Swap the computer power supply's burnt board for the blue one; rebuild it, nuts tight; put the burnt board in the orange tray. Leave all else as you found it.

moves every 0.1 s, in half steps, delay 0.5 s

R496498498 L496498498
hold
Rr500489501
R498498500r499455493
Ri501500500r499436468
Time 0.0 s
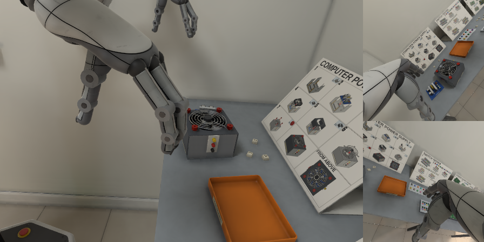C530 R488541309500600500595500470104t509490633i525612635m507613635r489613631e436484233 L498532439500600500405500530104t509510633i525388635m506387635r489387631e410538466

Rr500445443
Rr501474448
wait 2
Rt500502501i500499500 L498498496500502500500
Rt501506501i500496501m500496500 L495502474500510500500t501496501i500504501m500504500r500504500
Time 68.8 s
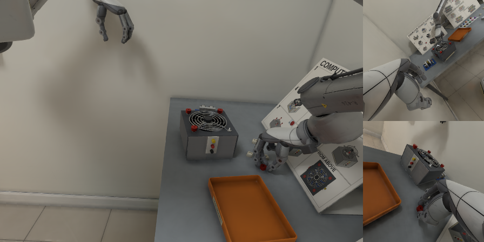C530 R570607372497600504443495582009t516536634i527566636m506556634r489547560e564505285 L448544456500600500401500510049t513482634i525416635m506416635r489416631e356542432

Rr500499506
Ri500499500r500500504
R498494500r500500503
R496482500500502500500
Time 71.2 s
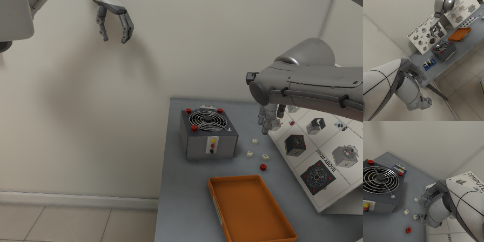C530 R564579379501600504532496595025t515530634i526571635m506571635r489544571e559508266 L448544456500600500401500510049t513482634i525416635m506416635r489416631e356542432

R468498539498538500500e475550575
R468500539498538500500e471548579
R468500539498538500500
R468498539498538498500
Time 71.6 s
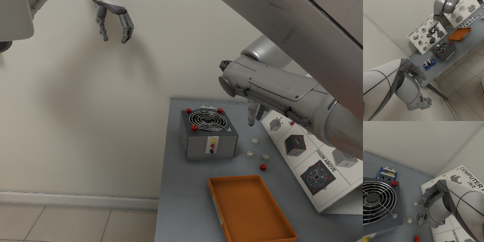C530 R558578388502600504557495582025t515530634i526571635m506571635r489544571e554523275 L448544456500600500401500510049t513482634i525416635m506416635r489416631e356542432

R468498539498540498500
R468498539498540500500
R468498537498538500500
R470498537498538500500
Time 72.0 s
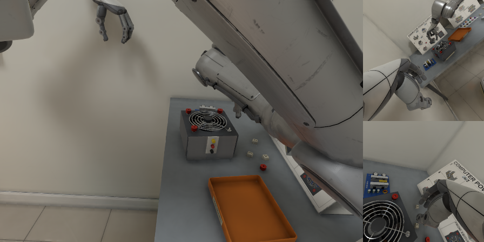C530 R552578396503600504577495563025t515530634i526571635m506571635r489544571e548534288 L448544456500600500401500510049t513482634i525416635m506416635r489416631e356542432

R471500535498536500500e459514582
R475498529498530500500e467506569
R481498519498522500500
R492498510500512500500
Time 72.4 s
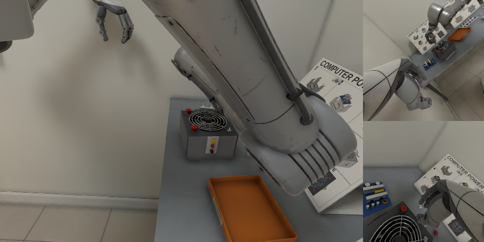C530 R546577405504600503592495539025t515530634i526571635m506571635r489544571e540542305 L447544456500600500401500510049t513482634i525416635m506416635r489416631e356542432

R496500502
hold
hold
R500498498
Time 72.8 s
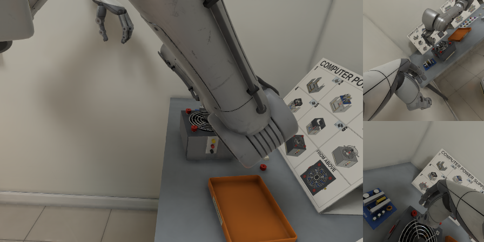C530 R541577412505600501599495517025t515530634i526571635m506571635r489544571e531546320 L447544456500600500401500510049t513482634i525416635m506416635r489416631e356542432

hold
hold
hold
hold
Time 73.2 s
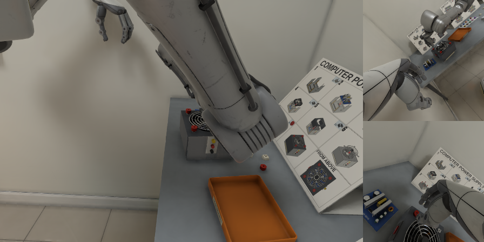C530 R540577413505600501599495513025t515530634i526571635m506571635r489544571e529546324 L447544456500600500401500510049t513482634i525416635m506416635r489416631e356542432

hold
R502500496
hold
hold
R500498496
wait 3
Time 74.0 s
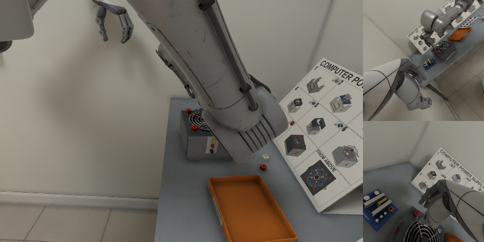C530 R540577413505600501599495513025t515530634i526571635m506571635r489544571e529546324 L447544456500600500401500510049t513482634i525416635m506416635r489416631e356542432

hold
hold
R500514498500502500500
R500528498
R500532496
R500526496
R500516498
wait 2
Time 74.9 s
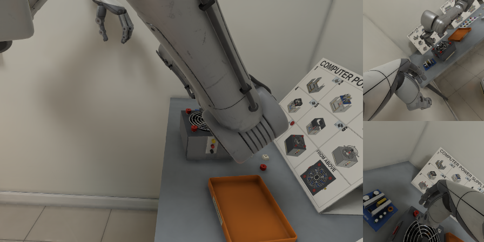C530 R540578412505600501599495513025t515530634i526571635m506571635r489544571e529546323 L447544456500600500401500510049t513482634i525416635m506416635r489416631e356542432

R500498496
Rt500501500i500499500m500499500
R500500496500498500500t501504500i500496500m500496500
R500502498500496500500
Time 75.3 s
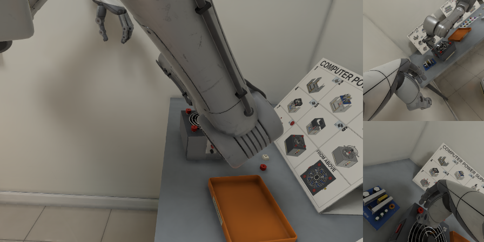C530 R540584412505600500599495513025t515530634i526571635m506571635r489544571e527548322 L447544456500600500401500510049t513482634i525416635m506416635r489416631e356542432

R500502498500494500500t501504500i500496500m501496500
R500500498500492500500t501503500i500496500m501496500
R500498498500490500500t501503500i500496500m500496500
R500498496500486500500t500498500i500495500m500496500
R500498496500466500500t500501500i499500500m499500500e535484469
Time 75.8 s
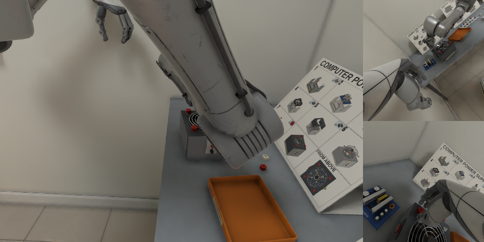C530 R540584412505600500599495513021t516532634i526569635m506569635r489544571e527548322 L447544456500600500401500510049t513482634i525416635m506416635r489416631e356542432

R502498498500440500500t500505498i499499499m500499499r500500499
R502498496500414500500t501508498i499498499m500498499r500500497
R502498496502396502500t501509498m500497499e585436419
R502498496502386502500t501510498i500497499m500497499r500500497
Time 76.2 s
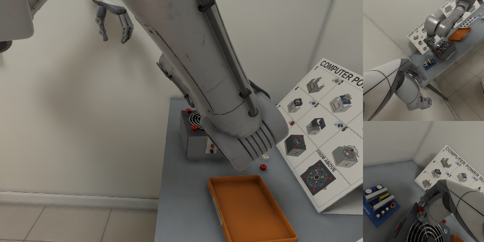C530 R540585412505600500598495520013t516535634i526564635m507564635r489544571e529547321 L447544456500600500401500510049t513482634i525416635m506416635r489416631e356542432

R502498496502384502500t501510497r500500497
R502500496500384504500t500509497m500496498r500500497e587380475
R502500498500388504500t500508497r500500497
R502498500502408504500t500507498r500501497
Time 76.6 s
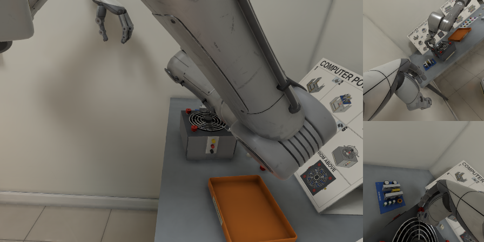C530 R540585413505600502578495563011t516536634i525563635m507563635r489544569e538542312 L447544456500600500401500510049t513482634i525416635m506416635r489416631e356542432

R502498500504430504500t500508498r500501497
R500496498502442504500t500509498r500501497
R504498498500446502500t500510497m500497499r500501498
R504498500498446500500t500509498e507424574
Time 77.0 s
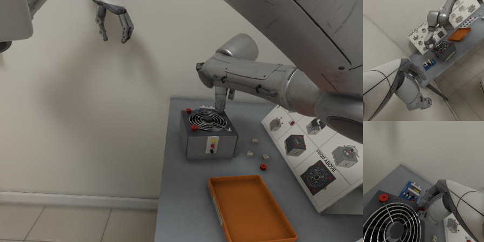C530 R540585412502600503506497600010t516537633i525562634m507564635r489544565e556523301 L448544456500600500401500510049t513482634i525416635m506416635r489416631e356542432

R502498500498444500500t500508498r499502499
R498498500498442502500t500507498
R498498500500438502500t500508497i499497499
R496498500500420500500t500508497e471540563
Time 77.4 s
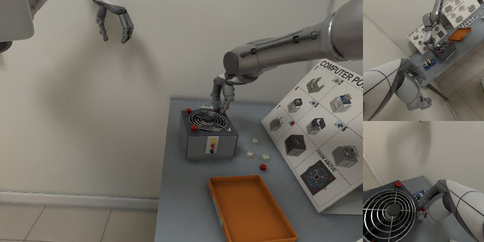C530 R540585412498600504457495590010t516537634i525562634m507563634r489545562e567499309 L448544456500600500401500510049t513482634i525416635m506416635r489416631e356542432

R496498500498398500500t500507498
R494498502498386500500t500507498m500495498e445526620
R494498502496384502500t500507498
R494498500496384500500t500508498
